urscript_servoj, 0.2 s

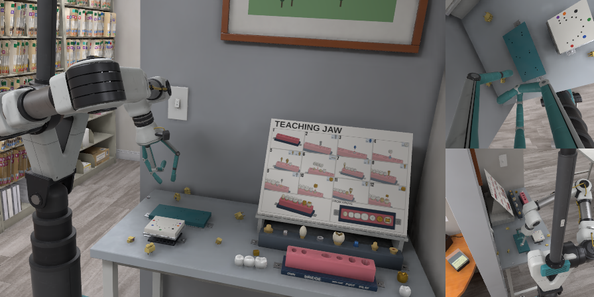R joints 116 20 -97 125 -92 71 68, 367 89 114, 24 22 -95, -74 -59 -32, 46, tips 0 -24 199, -34 -20 146, -21 12 199. Torso joints 273. Camera 881 -980 579, -28 92 -28, 95 31 6
servoj([2.0213, 0.3531, -1.6871, 2.1870, -1.5998, 1.2359, 1.1926])
rq_move(188)
set_thumb([0.000, -0.024, 0.199])
set_index([-0.034, -0.020, 0.146])
set_middle([-0.021, 0.012, 0.199])
set_torso([0.273])

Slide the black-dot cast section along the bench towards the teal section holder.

servoj([2.0145, 0.3495, -1.6870, 2.1810, -1.6052, 1.2275, 1.1110])
rq_move(187)
set_middle([-0.020, 0.012, 0.200])
